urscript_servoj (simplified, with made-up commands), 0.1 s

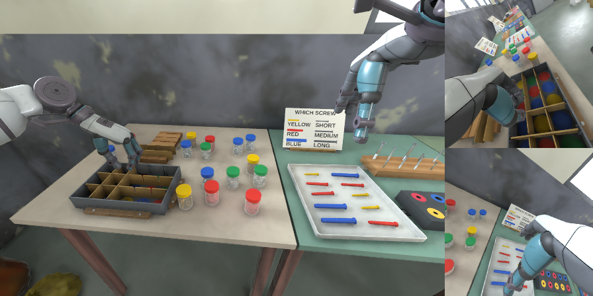R joints 138 47 -73 121 75 -97 70, 669 -116 306, 0 0 -100, 100 0 0, 119, tips 21 -14 152, 30 130 154, 6 130 155. L joints -24 89 63 107 119 -69 -50, 590 485 92, -2 -1 -100, -46 89 0, 19, tips 21 -39 153, 33 -78 155, 9 -78 154. Torso joints 287. Camera 260 28 456, 79 27 -55, 32 -95 0
right: servoj([2.4155, 0.8214, -1.2682, 2.1071, 1.3150, -1.7000, 1.2255])
right: rq_move(0)
right: set_thumb([0.021, -0.014, 0.152])
right: set_index([0.030, 0.130, 0.154])
right: set_middle([0.006, 0.130, 0.155])
left: servoj([-0.4204, 1.5568, 1.0943, 1.8708, 2.0765, -1.2011, -0.8812])
left: rq_move(214)
left: set_thumb([0.021, -0.039, 0.153])
left: set_index([0.033, -0.078, 0.155])
left: set_middle([0.009, -0.078, 0.154])
set_torso([0.287])

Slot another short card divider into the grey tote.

left: servoj([-0.4152, 1.5695, 1.0848, 1.8680, 2.0103, -1.1216, -0.7230])
left: set_thumb([0.021, -0.038, 0.153])
left: set_index([0.033, -0.078, 0.154])
